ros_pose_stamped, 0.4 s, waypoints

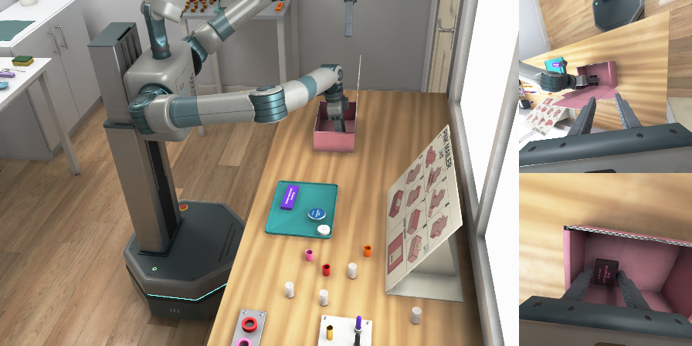R 690 4 20, 17 0 -98, -1 100 0, 61. L 690 254 316, 1 -47 -88, -1 88 -47, 46. Base. Camera 787 -1622 1104, -20 77 -60, 98 19 -8
right_pose: {position: {x: 0.6897, y: 0.0042, z: 0.0204}, orientation: {x: -0.004, y: 0.996, z: 0.001, w: 0.087}}
right_gripper: {position: 0.0613}
left_pose: {position: {x: 0.6904, y: 0.2537, z: 0.3157}, orientation: {x: -0.005, y: 0.971, z: -0.241, w: 0.001}}
left_gripper: {position: 0.0460}
base: {forward: 0.0000, left: 0.0000, turn_left: 0.000}

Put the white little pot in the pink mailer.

right_pose: {position: {x: 0.6897, y: 0.0042, z: 0.0804}, orientation: {x: -0.003, y: 0.996, z: 0.001, w: 0.088}}
left_pose: {position: {x: 0.6907, y: 0.2532, z: 0.3159}, orientation: {x: -0.009, y: 0.972, z: -0.234, w: 0.002}}
base: {forward: 0.0002, left: -0.0003, turn_left: -0.001}
